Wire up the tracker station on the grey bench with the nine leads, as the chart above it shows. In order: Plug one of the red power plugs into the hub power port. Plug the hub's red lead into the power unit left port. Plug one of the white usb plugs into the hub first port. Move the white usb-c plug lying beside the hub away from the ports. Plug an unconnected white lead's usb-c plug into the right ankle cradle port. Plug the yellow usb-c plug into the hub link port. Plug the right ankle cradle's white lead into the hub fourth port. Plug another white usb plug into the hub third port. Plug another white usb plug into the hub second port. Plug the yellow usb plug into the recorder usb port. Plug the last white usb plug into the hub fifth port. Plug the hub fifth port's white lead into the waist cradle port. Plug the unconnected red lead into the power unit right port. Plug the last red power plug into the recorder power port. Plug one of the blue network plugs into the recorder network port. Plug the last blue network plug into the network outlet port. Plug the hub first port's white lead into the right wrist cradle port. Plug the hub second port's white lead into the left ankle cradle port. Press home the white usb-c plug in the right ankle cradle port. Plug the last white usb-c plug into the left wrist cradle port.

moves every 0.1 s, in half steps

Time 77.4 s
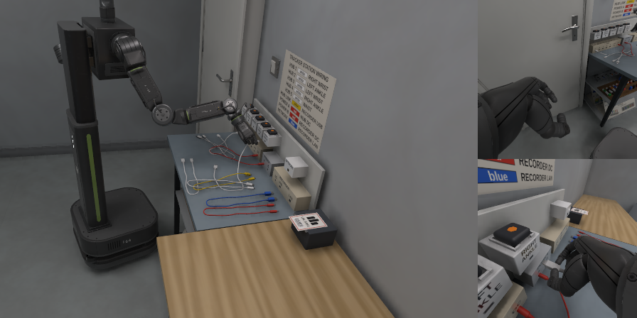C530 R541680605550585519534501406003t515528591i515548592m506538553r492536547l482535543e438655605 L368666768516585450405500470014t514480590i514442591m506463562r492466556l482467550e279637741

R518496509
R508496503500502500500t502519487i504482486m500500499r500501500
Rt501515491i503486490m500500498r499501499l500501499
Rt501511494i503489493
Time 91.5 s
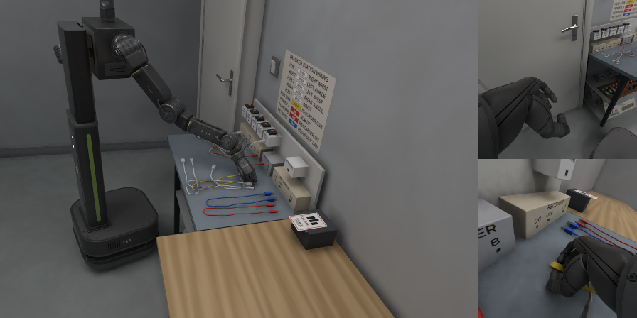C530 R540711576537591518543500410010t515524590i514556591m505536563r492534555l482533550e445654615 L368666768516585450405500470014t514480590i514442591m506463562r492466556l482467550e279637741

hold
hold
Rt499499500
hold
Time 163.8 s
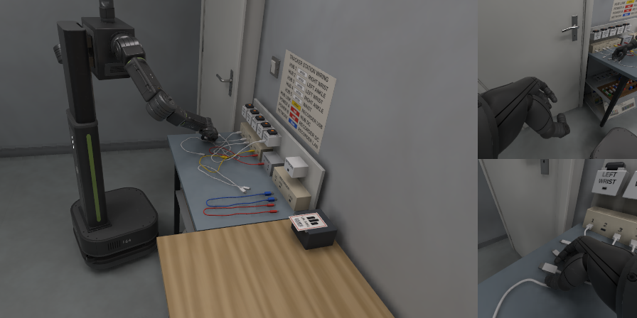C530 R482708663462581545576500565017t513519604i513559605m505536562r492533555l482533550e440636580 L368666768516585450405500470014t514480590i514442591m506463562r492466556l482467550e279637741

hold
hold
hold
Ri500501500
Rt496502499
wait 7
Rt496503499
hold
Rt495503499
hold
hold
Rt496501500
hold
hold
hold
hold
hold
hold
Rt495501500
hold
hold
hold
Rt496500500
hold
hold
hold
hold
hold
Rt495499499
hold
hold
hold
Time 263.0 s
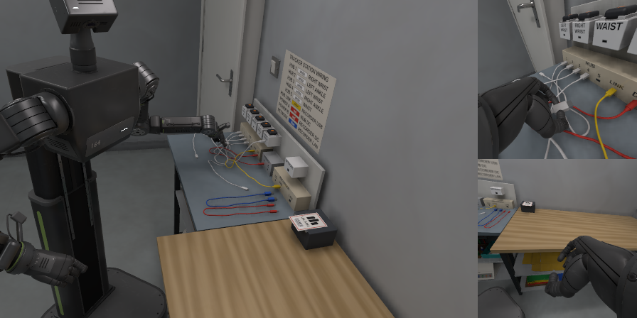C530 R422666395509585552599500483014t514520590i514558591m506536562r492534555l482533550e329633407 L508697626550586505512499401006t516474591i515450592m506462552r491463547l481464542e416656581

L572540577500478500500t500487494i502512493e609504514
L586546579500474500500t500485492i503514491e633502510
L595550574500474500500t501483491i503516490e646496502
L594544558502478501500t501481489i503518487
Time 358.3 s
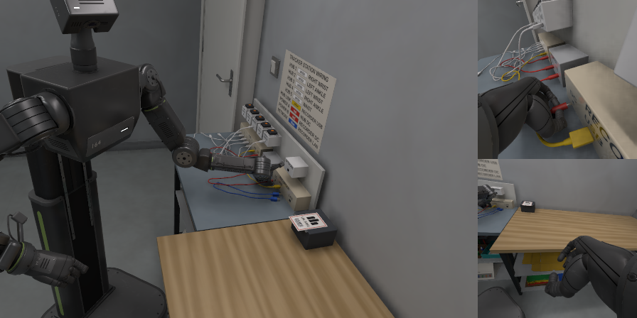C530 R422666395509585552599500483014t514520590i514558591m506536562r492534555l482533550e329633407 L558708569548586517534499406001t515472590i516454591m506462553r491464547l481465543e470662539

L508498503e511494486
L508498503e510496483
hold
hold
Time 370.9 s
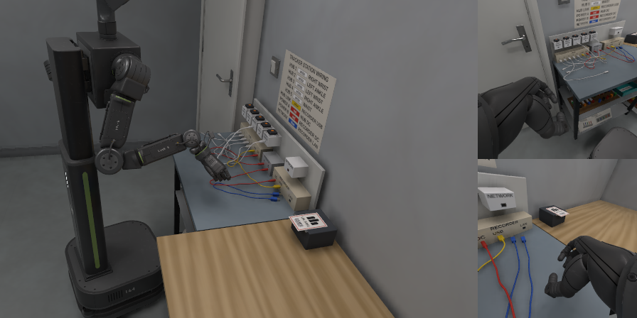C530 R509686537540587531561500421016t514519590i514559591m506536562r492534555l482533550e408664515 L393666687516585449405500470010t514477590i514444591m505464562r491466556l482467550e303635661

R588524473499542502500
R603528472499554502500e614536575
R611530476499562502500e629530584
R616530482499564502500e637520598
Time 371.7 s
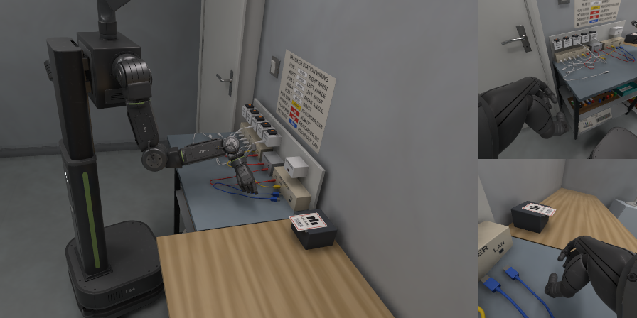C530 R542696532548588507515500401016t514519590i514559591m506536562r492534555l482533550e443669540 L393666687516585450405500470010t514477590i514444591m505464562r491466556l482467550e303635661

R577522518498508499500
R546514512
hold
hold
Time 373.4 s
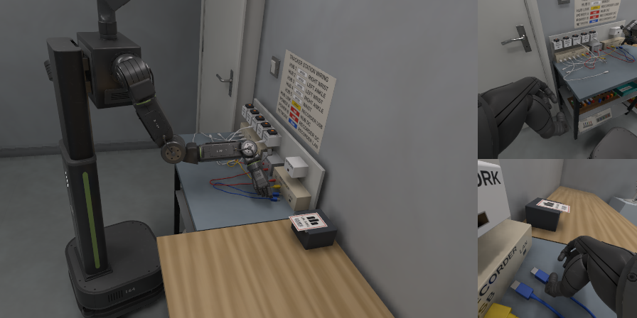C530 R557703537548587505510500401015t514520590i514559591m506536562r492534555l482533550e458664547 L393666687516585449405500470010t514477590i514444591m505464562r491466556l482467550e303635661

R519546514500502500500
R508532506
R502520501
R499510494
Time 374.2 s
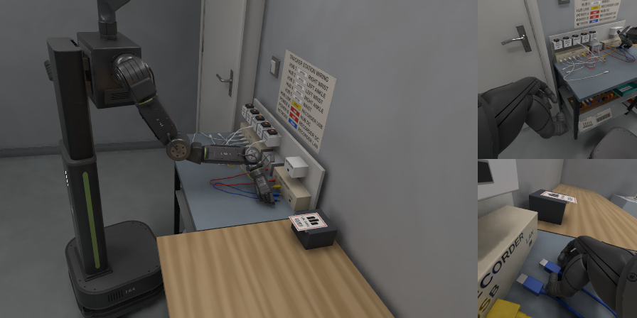C530 R560710537548587505510500400015t514520590i514559591m506536562r492534555l482533550e461662549 L393666687516585449405500470010t514477590i514444591m505464562r491466556l482467550e303635661

R496504485
R498504489
hold
hold
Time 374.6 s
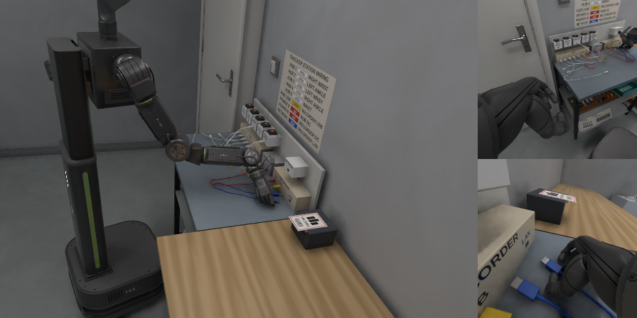C530 R559711535548587505510500400015t514520590i514559591m506536562r492534555l482533550e461662548 L393666687516585449405500470010t514477590i514444591m505464562r491466556l482467550e303635661

R498498499
hold
hold
R497500500501510498500
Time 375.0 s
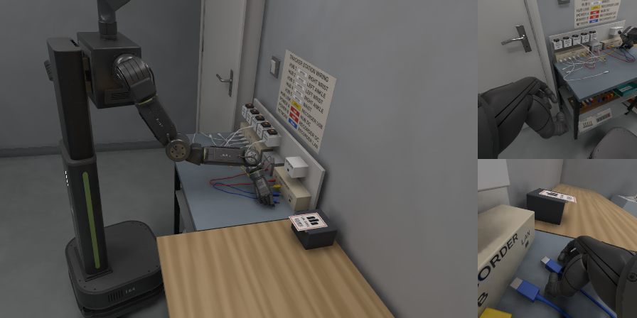C530 R559711535548587505510500400015t514520590i514559591m506536562r492534555l482533550e461662548 L393666687516585449405500470010t514477590i514444591m505464562r491466556l482467550e303635661

R497502500501520498500
R496502502500528500500
R496502502500530500500
R496500502500524500500
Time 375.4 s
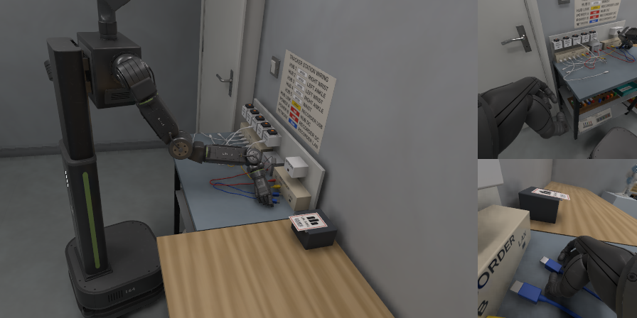C530 R559711536549587500498501400015t514520590i514559591m506536562r492534555l482533550e464661551 L393666687516585449405500470010t514477590i514444591m505464562r491466556l482467550e303635661

hold
hold
Rt500502500i500498500
Rt500505500i500495500
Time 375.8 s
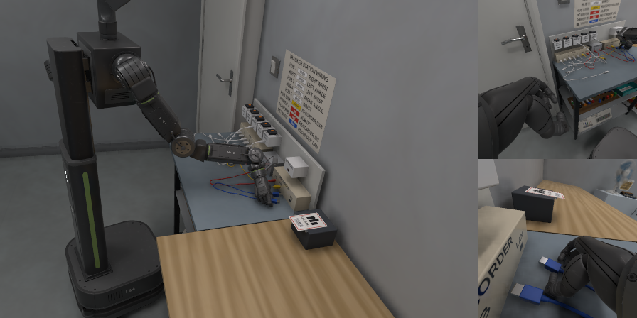C530 R559711536549587496491501400014t514520590i514558591m506536562r492534555l482533550e465660552 L393666687516585449405500470010t514477590i514444591m505464562r491466556l482467550e303635661

hold
Ri500496500
Rt500502500i500495500
hold
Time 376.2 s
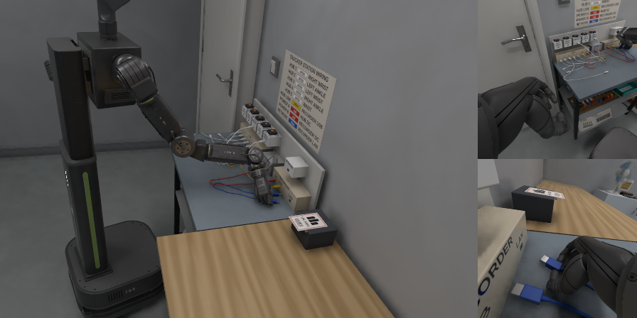C530 R559711536549587496491501400008t515525590i515554591m506536562r492534555l482533550e465660552 L393666687516585449405500470010t514477590i514444591m505464562r491466556l482467550e303635661

Rt500502500i501495500
Rt500500499i500499499
Rt500505497i501495497m500500498r500500499l500500498
Rt501509496i502491495m500500497r500500497l501500498
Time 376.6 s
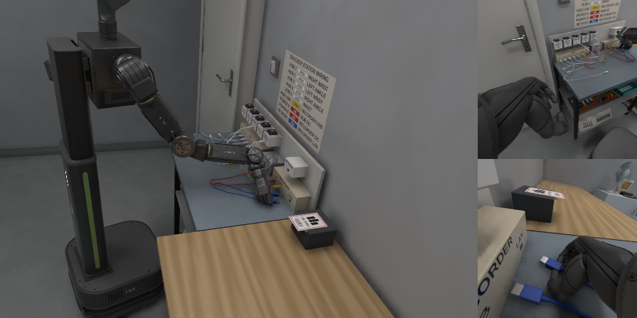C530 R559711536549587496491501400006t514525590i515550591m506536562r492534555l482533550e465660552 L393666687516585449405500470010t514477590i514444591m505464562r491466556l482467550e303635661

Rt501511495i502489494
Rm500500497r500500498l501500498
Rt501511495i502489494r500500498
Rm500500497r500500498l500500498
Rr500500498l500500498
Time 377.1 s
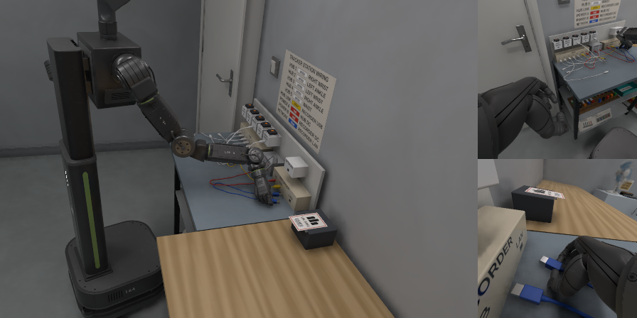C530 R559711536549587496491501400004t514526590i515550591m506536556r492534551l482533546e465660552 L393666687516585449405500470010t514477590i514444591m505464562r491466556l482467550e303635661

hold
Rm500500498r500500498l500501498
R498498499t502514493i503486492r500500498
R500494497t503520488i505481487m500501498r500501498
R500490497500498500500t503521487i505480485l500501499
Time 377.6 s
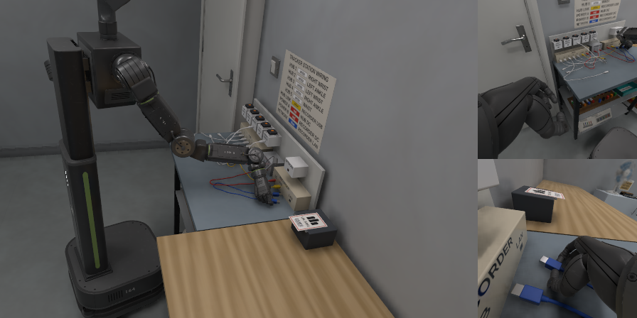C530 R559711536549587496491501400004t515526590i515550592m506537554r492535548l482534544e465660552 L393666687516585449405500470010t514477590i514444591m505464562r491466556l482467550e303635661

R503480492500494500500t503523486i505479484
R508472489500486497500m500501499r499501499l500501499
R517474480500468493500
R525484474501452486500
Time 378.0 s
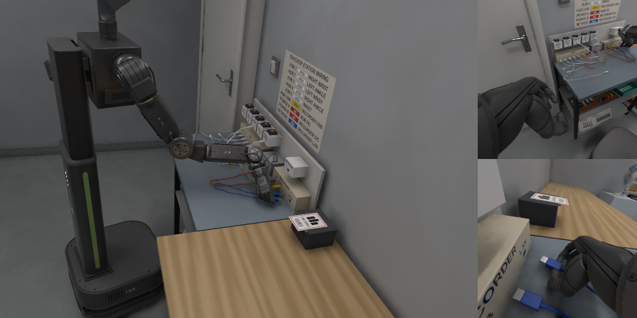C530 R561708534550586501501501400005t515527590i515550592m506538553r491536547l482535543e464661550 L393666687516585449405500470010t514477590i514444591m505464562r491466556l482467550e303635661

R532494471502444484500e472514431
R534500475502444484500
R530502483501458488500
R522504491
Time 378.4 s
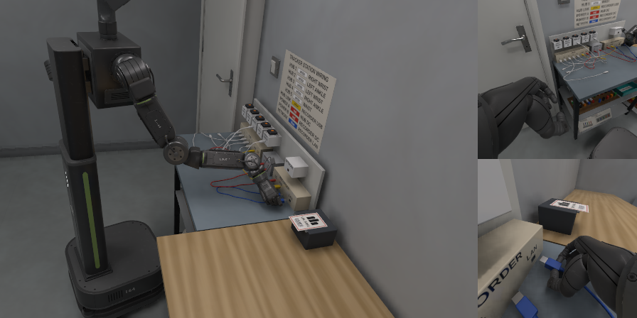C530 R566708531554583516527500404005t515527591i515550592m506538553r491536547l482535543e461662541 L393666686516585449405500470010t514477590i514444591m505464562r491466556l482467550e303635661

hold
hold
hold
hold
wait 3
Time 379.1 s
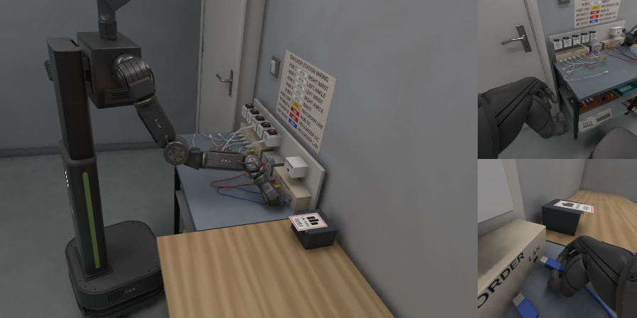C530 R567708531554582517530500405005t515527591i515550592m506538553r491536547l482535543e461662539 L393666687516585449405500470010t514477590i514444591m505464562r491466556l482467550e303635661

R502498501500492503500
R503496502498486506500
R508496503498486506500
R509496502499490504500
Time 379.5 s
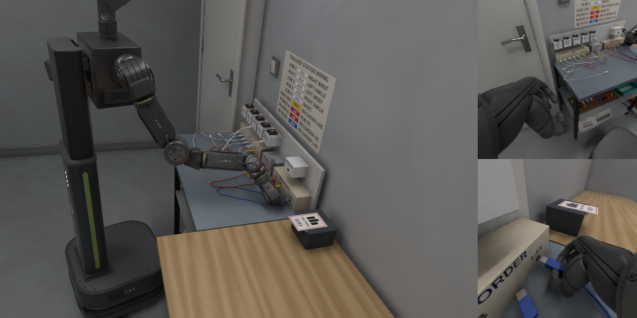C530 R567708532551584520535500406005t515527591i515550592m506538553r491536547l482535543e462661538 L393666687516585449405500470010t514477590i514444591m505464562r491466556l482467550e303635661

R509498502
R509498502
R508498503
R509498502
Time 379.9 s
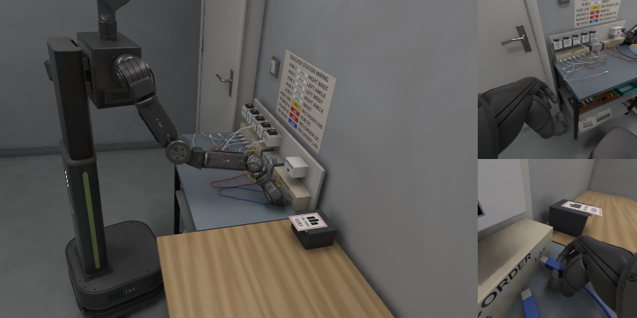C530 R569708532550584521537501407005t515527591i515550592m506538553r491536547l482535543e463660538 L393666687516585449405500470010t514477590i514444591m505464562r491466556l482467550e303635661

hold
R506498502
hold
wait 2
R500498503t504524483i506477482
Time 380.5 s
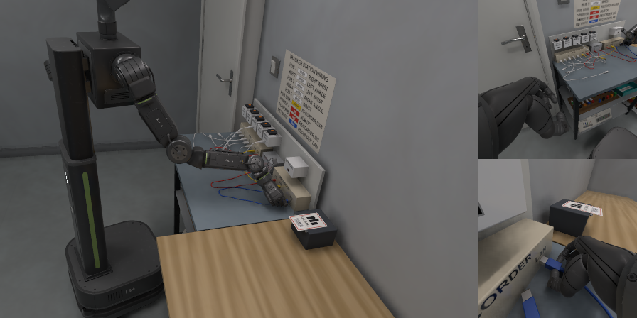C530 R569708532550584520537501407005t514527591i515550592m506538553r491536547l482535543e464660539 L393666686516585450405500470010t514477590i514444591m505464562r491466556l482467550e303635661

R498498503t504525482i506476481
hold
hold
R503498502500502500500
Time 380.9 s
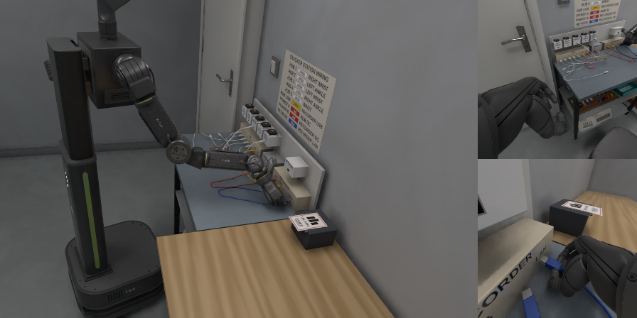C530 R569708532550584520537501407004t515527591i515550592m506538553r491536547l482535543e464660539 L393666686516585449405500470010t514477590i514444591m505464562r491466556l482467550e303635661

R506498505500506500500
R511498506500512500500
R512496507500514500500
R512496507500512500500
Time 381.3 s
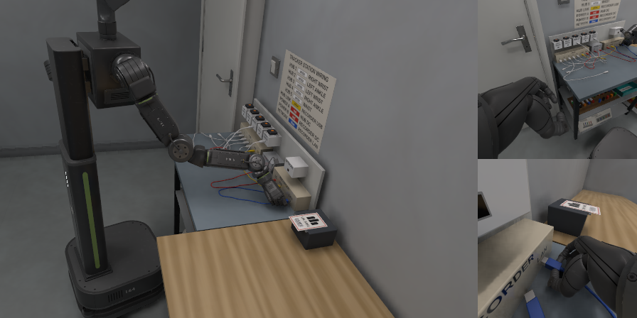C530 R570708533551584518531501405004t514527591i515550592m506538553r491536547l482535543e465659541 L393666686516585450405500470010t514477590i514444591m505464562r491466556l482467550e303635661

hold
hold
hold
hold
R509498504501504498500t504526481i506475479
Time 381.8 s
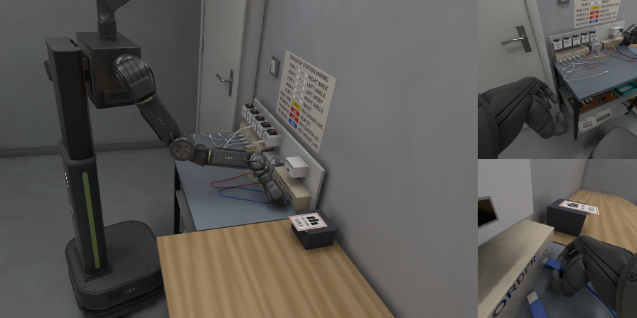C530 R570708533551584516529501404004t514527591i515550592m506538553r491536547l482535543e467659542 L393666686516585450405500470010t514477590i514444591m505464562r491466556l482467550e303635661

R512496504501506496500t505526480i507474478
R515496506502512494500
R518496509502512494500
R523496510502510491500
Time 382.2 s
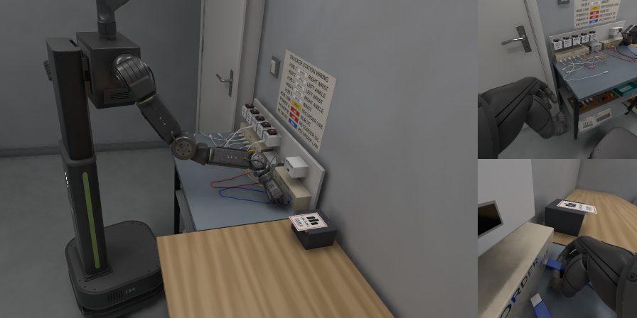C530 R571708533554583514524501403004t513528590i515551592m506538553r491536547l482535543e468658544 L393666686516585450405500470010t514477590i514444591m505464562r491466556l482467550e303635661

R526496509
R526498509 L503500500
R526498509501502496500
R526498509t507526481i507472476
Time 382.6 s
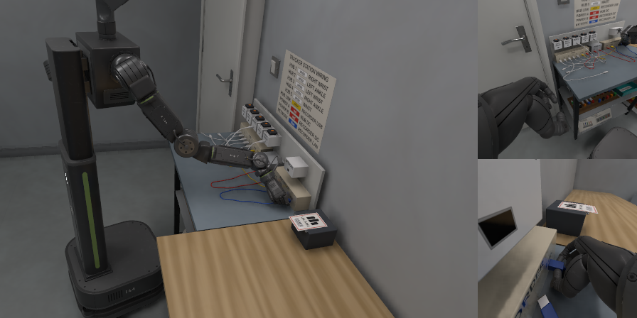C530 R573707534557581513521500402003t510529589i515552593m506538553r491536547l482535543e470656545 L393665686516585450405500470010t514477590i514444591m505464562r491466556l482467550e303635661

hold
hold
hold
hold
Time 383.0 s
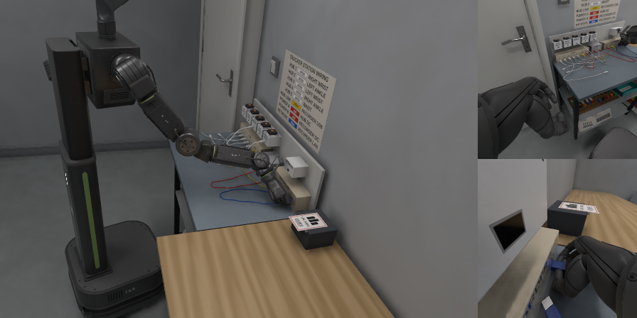C530 R574707534557581512521500402003t509530589i515552593m506538553r491536547l482535543e472655546 L393666686516585450405500470010t514477590i514444591m505464562r491466556l482467550e303635661

hold
R504500501500488500500
R497500498500478500500
R494500495500476500500
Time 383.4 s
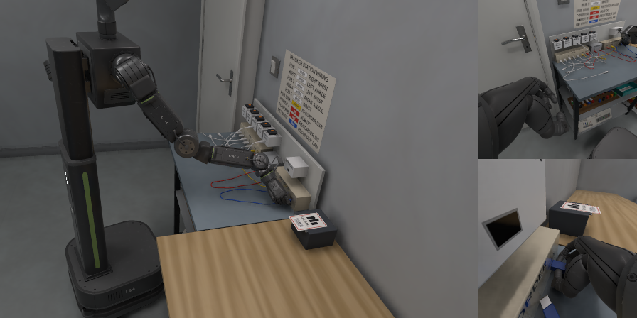C530 R574707534556581516526500404003t510530589i515552593m506538553r491536547l482535543e470656545 L393666686516585449405500470010t514477590i514444591m505464562r491466556l482467550e303635661

R492500497500478500500
R492500497
hold
hold
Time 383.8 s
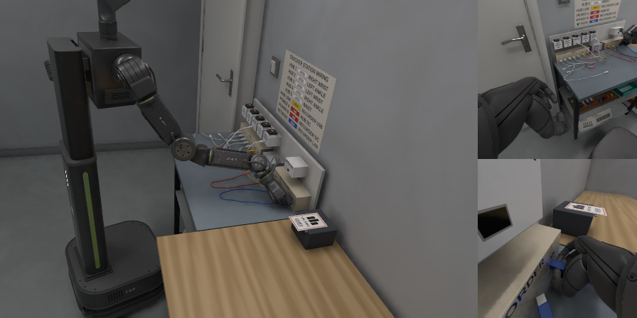C530 R573707534555581520534500406003t513529590i515552593m506538553r491536547l482535543e467658542 L394666687516585449405500470010t514477590i514444591m505464562r491466556l482467550e303635661

hold
hold
R498498499
hold
hold
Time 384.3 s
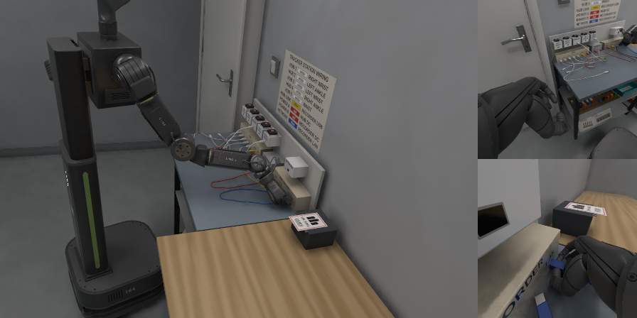C530 R573708534555581520534500406003t513530590i515552593m506538553r491536547l482535543e467658542 L394666687516585449405500470010t514477590i514444591m505464562r491466556l482467550e303635661

hold
hold
hold
hold
hold
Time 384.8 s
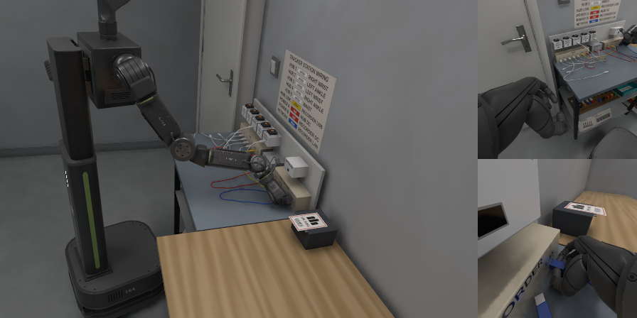C530 R573707534555581520534500406002t513530589i515552593m506538553r491536547l482535543e467658542 L393666686516585449405500470010t514477590i514444591m505464562r491466556l482467550e303635661

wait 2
Rt505523483i506473478
R501500498t504513492i503482488m500499504r500499503l501499502
Rt502498499i500498497m499498508l501498505
Rt502491502i499506499m499500507r500499505l501498506
Rt501490502i498507499m500500503
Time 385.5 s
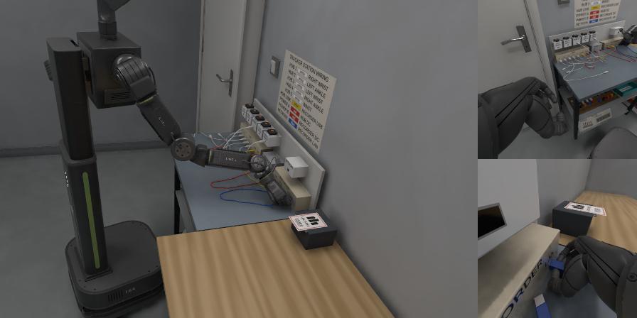C530 R573707533555581520534500406009t514525590i515555591m505537559r491534552l482533548e467658542 L393666686516585449405500470010t514477590i514444591m505464562r491466556l482467550e303635661

R500498500i499507500m500500503r500500503l500500503
R498496499t500498500i500502500m500500503r501500504
R494488498m500500504r501500504l500500501
R480474497499500502500m500500504r500500505
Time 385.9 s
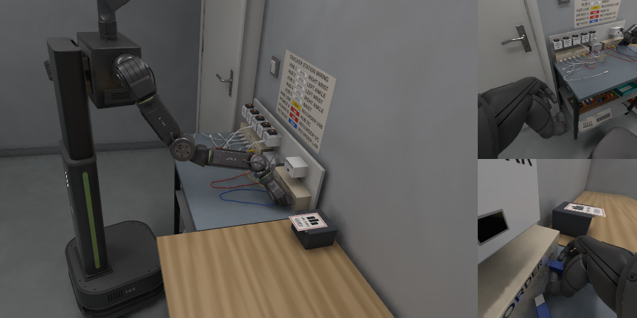C530 R573707534555581520534500406015t514521591i514559591m505537563r492534556l482533550e467658541 L394666687516585449405500470010t514477590i514444591m505464562r491466556l482467550e303635661

R462458497498502506500i500499500m500500502r500500503
R431452506496504512500m500500499r500500499
R406456519495506516500t500502500i500498500
R388476539495506516500t500505498i500495498m500500498r500500497l500500499e417542500
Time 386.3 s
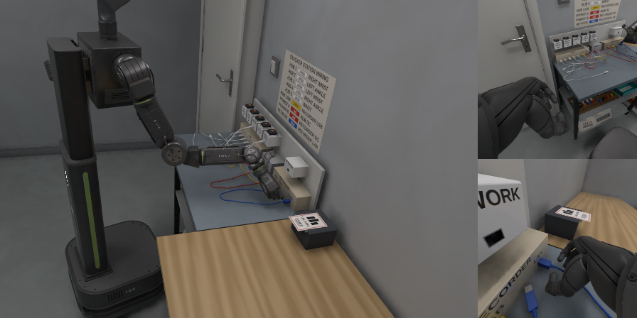C530 R563700535550585517532500405013t514522591i514557591m505537563r492534556l482533550e459663540 L393666686516585449405500470010t514477590i514444591m505464562r491466556l482467550e303635661

R386492552496504512500t500502500i500498500m500500499r500500499l501500500
R402504551498502509500t500504499i501496499r500500499l500500499
R426508542499502504500t501510496i502491496m500500498r500500497l500500498
R455506526t500499501i500501501m500500501r499500500l500500501
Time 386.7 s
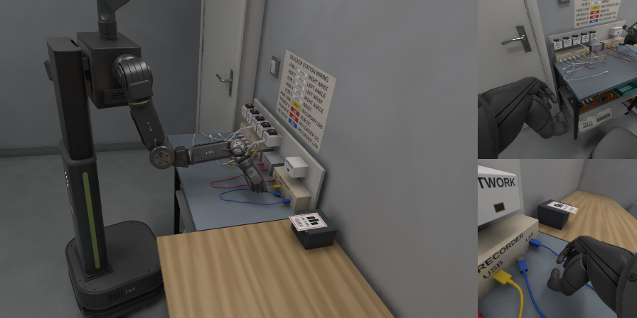C530 R549700541547587515530500405004t515527589i516551589m505537561r492534554l482533549e447668541 L393666687516585449405500470010t514477590i514444591m505464562r491466556l482467550e303635661

Rm500500501l500500501
Rr500500502
Rt500497500
R498500499
hold
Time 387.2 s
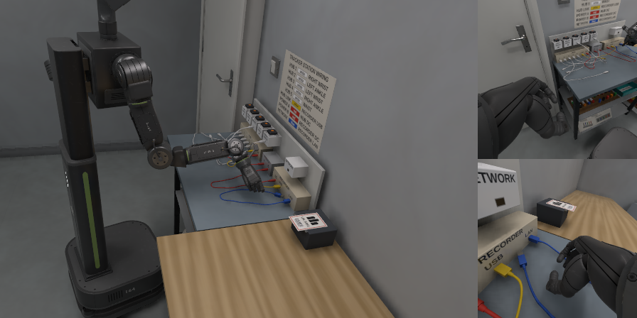C530 R547701543547587515530500405010t515523590i515555592m505537562r492534556l482533550e445669542 L393666687516585449405500470010t514477590i514444591m505464562r491466556l482467550e303635661

R499500502
R498506513
R497516530
R497532548
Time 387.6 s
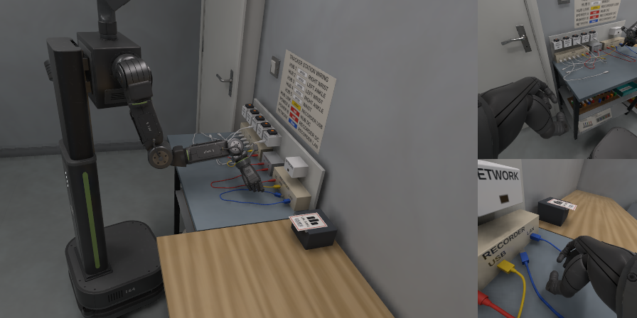C530 R546702546547587515530500405010t515523590i515555592m505537562r492534556l482533550e445669543 L393666686516585449405500470010t514477590i514444591m505464562r491466556l482467550e303635661

R497546558
R497550550
R498546533
R500534517
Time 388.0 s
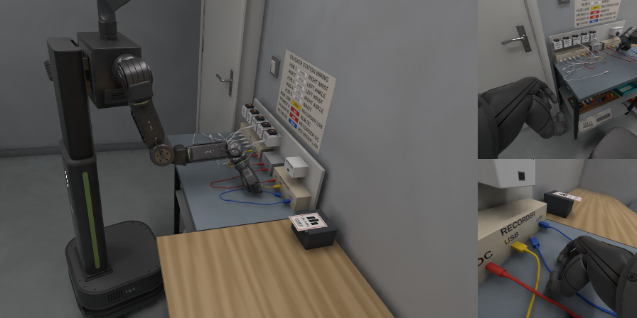C530 R546708553547587515530500405010t515523590i515555592m505537562r492534556l482533550e445669548 L393666687516585449405500470010t514477590i514444591m505464562r491466556l482467550e303635661

R499522504502500501500
R502512494
R505506484
R508502469
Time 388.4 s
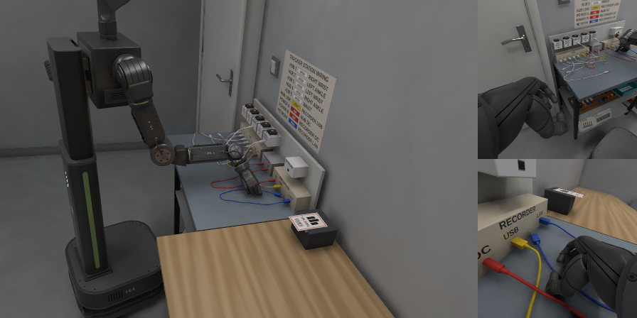C530 R546711553546587515530501405010t515523590i515555591m505537562r492534556l482533550e446669549 L393666687516585449405500470010t514477590i514444591m505464562r491466556l482467550e303635661

R513500460
R519500452i499501500
R524500451e522490471
R532500454i499502501
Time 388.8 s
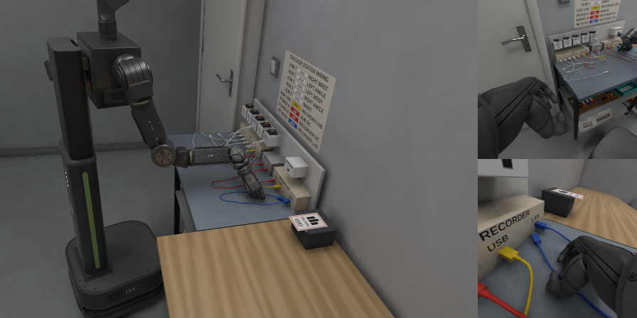C530 R550711546546587515530501405010t515523590i515555591m505537562r492534556l482533550e448668545 L393666687516585449405500470010t514477590i514444591m505464562r491466556l482467550e303635661

R534500461
R533500470
R526500479
R517500488
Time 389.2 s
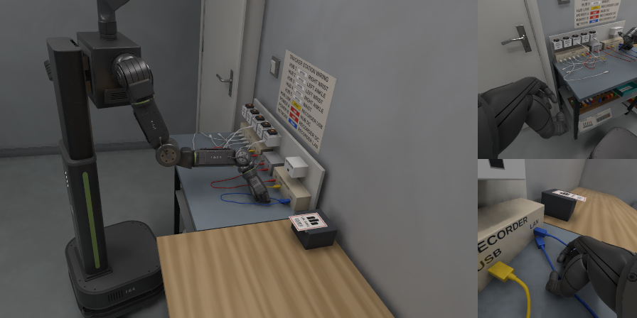C530 R554711541546587515530501405011t515523590i514555591m505537562r492534556l482533550e452666543 L393666687516585449405500470010t514477590i514444591m505464562r491466556l482467550e303635661

hold
hold
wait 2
R500502500500506500500
R498502503499512502500
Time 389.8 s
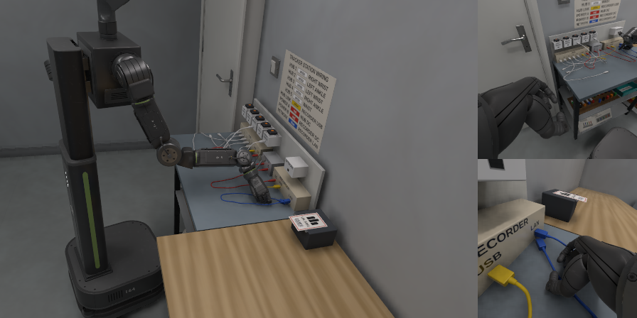C530 R555711541546587515530501405011t515523590i514556591m505537562r492534556l482533550e454666543 L393666687516585449405500470010t514477590i514444591m505464562r491466556l482467550e303635661

R498502506499524502500
R497502508499534504500i500502501
R496502509499542504500
R496502509499544504500
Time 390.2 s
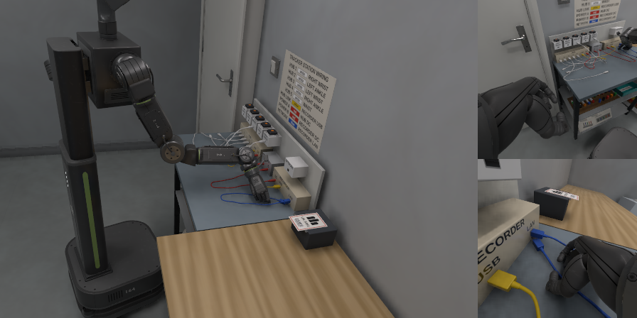C530 R555711542547588509518500402011t515523590i515557592m505537562r492534556l482533550e457665548 L393666687516585449405500470010t514477590i514444591m505464562r491466556l482467550e303635661

R496502509499538504500i499500501
R496502509499528504500
R496502505500518503500
hold
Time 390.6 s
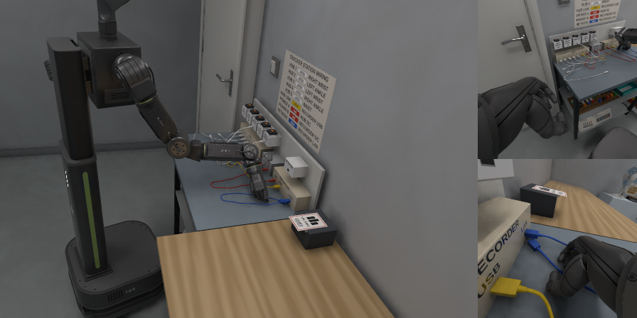C530 R554711543546589499499500400011t515523590i514557592m505537562r492534556l482533550e461662554 L393666687516585449405500470010t514477590i514444591m505464562r491466556l482467550e303635661

hold
Rt500502500i500497500
Rt500505500i501495500
Ri501495500
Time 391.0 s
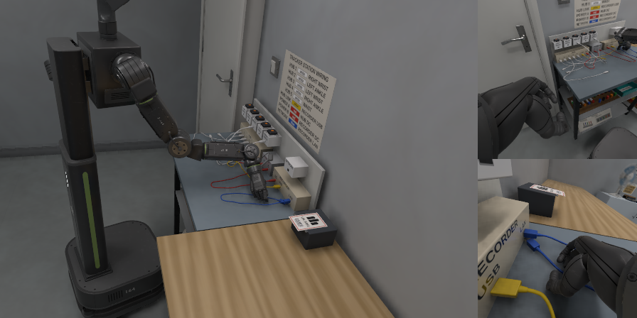C530 R554711543545589498496500400008t515525590i515554591m505537562r492534556l482533550e461662554 L393666687516585449405500470010t514477590i514444591m505464562r491466556l482467550e303635661

Ri501495500
Ri500495500
Ri500495500
Rt499502500i500495500
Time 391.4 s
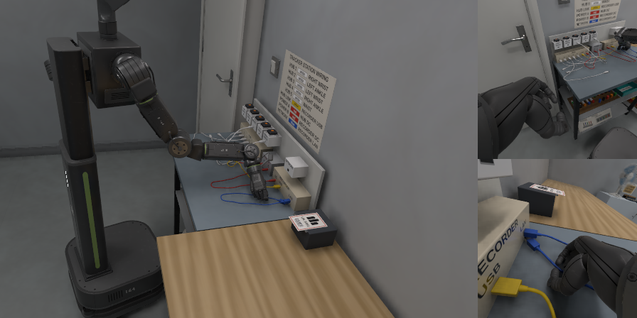C530 R554711543545589498496500400002t515528590i515548591m505537562r492534556l482533550e461662554 L393666687516585449405500470010t514477590i514444591m505464562r491466556l482467550e303635661

Rt500503500i501495500
Rt500504500i501495500
Ri501496499
Rt499504500i500496499
